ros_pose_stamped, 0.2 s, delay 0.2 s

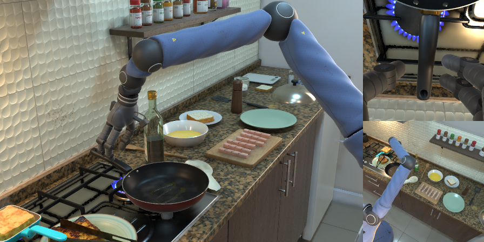R 889 -117 1052, 32 -5 -95, 15 99 0, 48, tips 0 -36 177, 15 34 178, -15 34 178. Base. Camera 203 952 1620, 37 -86 -36, -92 -39 -1
pose: {position: {x: 0.8891, y: -0.1174, z: 1.0523}, orientation: {x: 0.074, y: 0.983, z: -0.013, w: 0.165}}
gripper: {position: 0.0476}
thumb: {thumb_x: 0.0000, thumb_y: -0.0361, thumb_z: 0.1767}
index: {index_x: 0.0152, index_y: 0.0340, index_z: 0.1776}
middle: {middle_x: -0.0152, middle_y: 0.0341, middle_z: 0.1776}
base: {forward: 0.0000, left: 0.0000, turn_left: 0.000}

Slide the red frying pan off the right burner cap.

pose: {position: {x: 0.8986, y: -0.1183, z: 1.0184}, orientation: {x: 0.074, y: 0.982, z: -0.011, w: 0.174}}
gripper: {position: 0.0479}
thumb: {thumb_x: 0.0000, thumb_y: -0.0355, thumb_z: 0.1769}
index: {index_x: 0.0152, index_y: 0.0342, index_z: 0.1777}
middle: {middle_x: -0.0152, middle_y: 0.0342, middle_z: 0.1777}
base: {forward: 0.0000, left: 0.0002, turn_left: 0.000}
